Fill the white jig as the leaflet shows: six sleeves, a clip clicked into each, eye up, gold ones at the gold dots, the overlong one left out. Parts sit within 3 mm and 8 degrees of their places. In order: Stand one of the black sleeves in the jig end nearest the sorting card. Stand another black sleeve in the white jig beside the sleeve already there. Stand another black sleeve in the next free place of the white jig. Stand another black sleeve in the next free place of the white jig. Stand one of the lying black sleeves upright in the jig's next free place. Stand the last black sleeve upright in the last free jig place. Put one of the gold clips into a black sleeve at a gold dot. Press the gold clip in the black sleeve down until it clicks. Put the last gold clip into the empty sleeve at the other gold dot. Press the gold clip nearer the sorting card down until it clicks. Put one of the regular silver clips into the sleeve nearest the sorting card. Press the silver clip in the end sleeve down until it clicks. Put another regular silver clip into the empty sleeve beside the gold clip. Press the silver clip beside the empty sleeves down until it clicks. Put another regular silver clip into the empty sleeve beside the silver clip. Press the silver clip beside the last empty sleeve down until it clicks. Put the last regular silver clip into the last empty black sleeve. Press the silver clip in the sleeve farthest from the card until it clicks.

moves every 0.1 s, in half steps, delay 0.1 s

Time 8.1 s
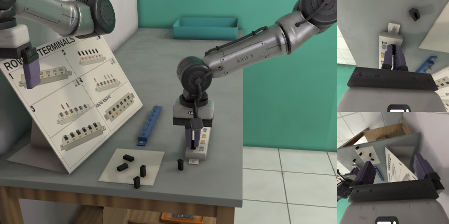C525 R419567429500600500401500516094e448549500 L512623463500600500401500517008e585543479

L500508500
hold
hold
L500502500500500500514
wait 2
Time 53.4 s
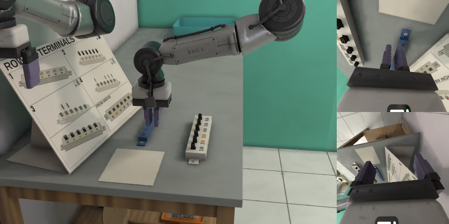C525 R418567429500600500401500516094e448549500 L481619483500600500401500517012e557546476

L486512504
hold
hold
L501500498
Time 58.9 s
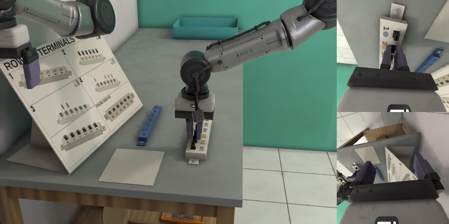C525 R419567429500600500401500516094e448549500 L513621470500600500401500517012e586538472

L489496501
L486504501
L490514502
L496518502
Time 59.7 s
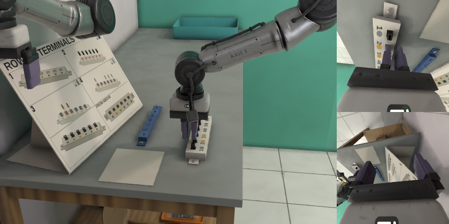C525 R419567429500600500401500516094e448549500 L510621471500600500401500517012e583539472

L502482504
L484474512
L461476524
L435486541
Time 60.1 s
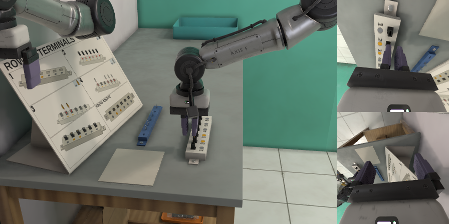C525 R419567429500600500401500516094e447549500 L509618472501600500401501517012e583539471

L420494552
L415502559e423528518
L416506557e420526518
L427510548e429522523
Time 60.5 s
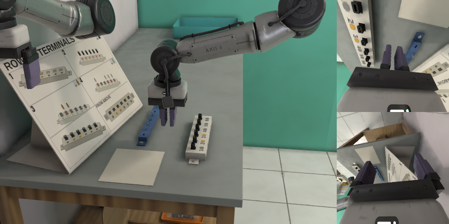C525 R419567429500600500401500516094e448549500 L494617482500600500401500517012e571544474

L441514541e441518525
L461516527
L478516516
L493510505
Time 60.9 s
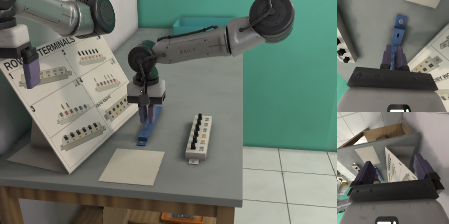C525 R418567429500600500401500516094e448549500 L481619491500600500401500517012e558548479

hold
L498500499
hold
hold
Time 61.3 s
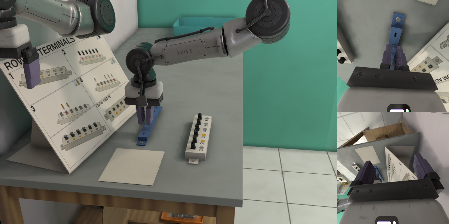C525 R419567429500600500401500516094e447549500 L480621491500600500401500517012e556549480

L500506500
L500514500
L500520500
L500520500502500501488
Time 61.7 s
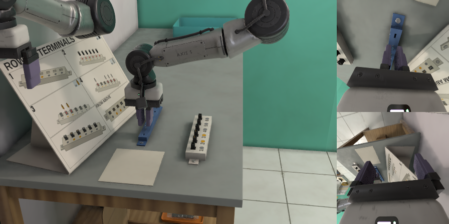C525 R419567429500600500401500516094e448549500 L480622491500600500401500517012e556549480

L502514501
hold
hold
L500498500
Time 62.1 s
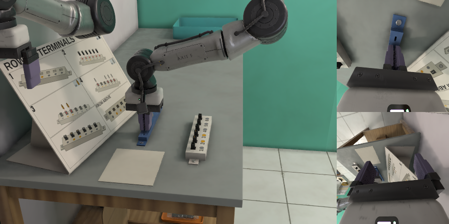C525 R419567429500600500401500516094e448549500 L480625491500600501401500517002e556549481

L500484500
L503470497
L517464483
L536464465e542482467
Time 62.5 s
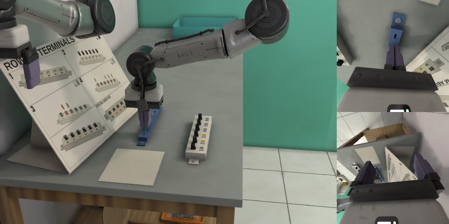C525 R418567429500600500401500516094e448549500 L480622491500600500401500517001e557549481

L561470442e562472459
L578478425e576466458
L586486419e581462464
L585492420e577462472
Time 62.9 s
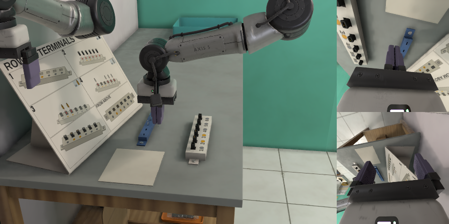C525 R419567429500600500401500516094e447549500 L494615478500600500401500517001e573542471

L577498429e567464478
L567504439
L546510456
L528514474
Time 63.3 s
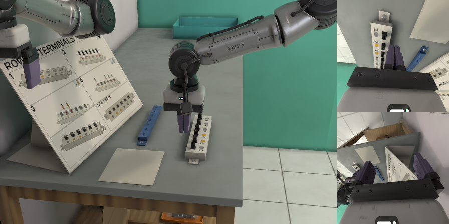C525 R419567429500600500401500516094e447549500 L508615465500600501401500517001e583536468

L511510491
hold
hold
hold
L500506500
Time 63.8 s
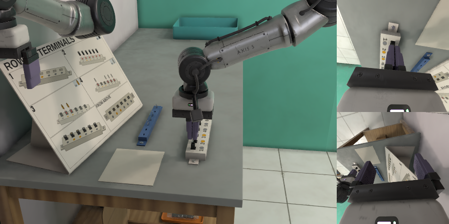C525 R419567429500600500401500516094e448549500 L511616462500600501401500517001e585535468

L500510500
L500512500
L500510500
L500510500
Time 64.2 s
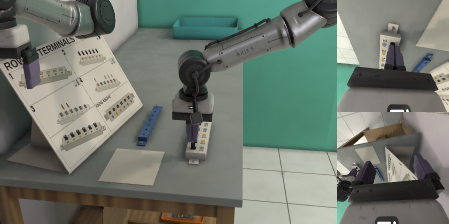C525 R419567429500600500401500516094e448549500 L511619462500600501401500517001e584536469

L500512500
L500512500
L500510500
hold
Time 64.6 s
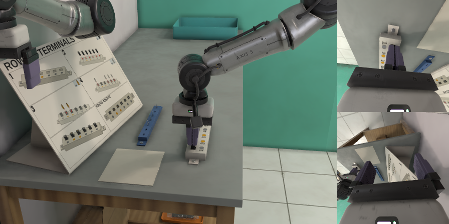C525 R419567429500600500401500516094e448549500 L511621462500600501401500517001e584537469

hold
hold
L500500500500500500511
hold
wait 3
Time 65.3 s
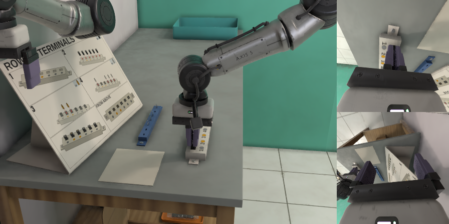C525 R419567429500600500401500516094e448549500 L511621462500600500401500517012e584537469

hold
hold
L497494500
L492492501
L486496501
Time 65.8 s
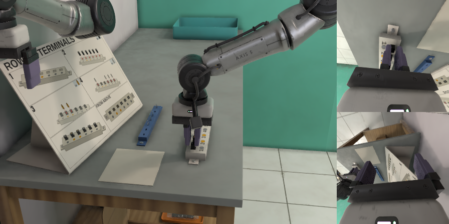C525 R419567429500600500401500516094e448549500 L511620462500600500401500517012e583537469

L485504503
L490514502
L499518502
L502516501
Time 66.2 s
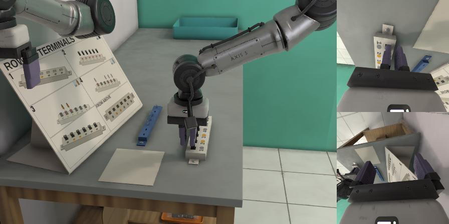C525 R419567429500600500401500516094e448549500 L508621462500600500401500517012e581538469

hold
hold
L503498503
L499482507e507492492
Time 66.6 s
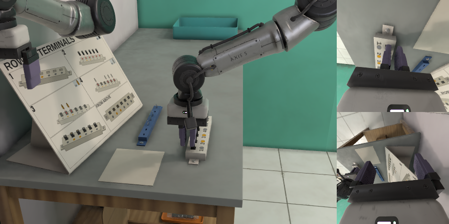C525 R419567429500600500401500516094e448549500 L508621462500600500401500517012e581538469

L482474524499500502500
L465474544
L446484572
L431492591
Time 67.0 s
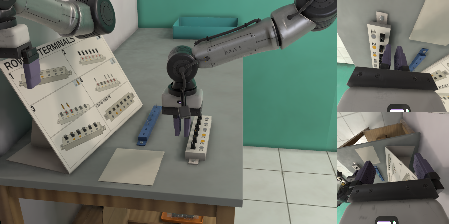C525 R419567429500600500401500516094e448549500 L504616469500600500401500517012e580538469

L425500599e436536532
L427506596e430534535
L434512586e435532539
L444516576e442528540
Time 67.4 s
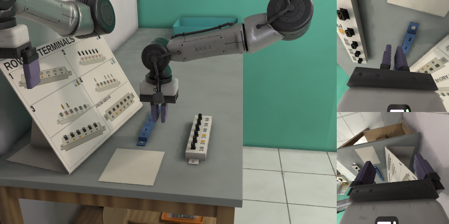C525 R418567429500600500401500516094e448549500 L488617489500600500401500517012e568546476

L463518552
L478518529
L492512512
hold
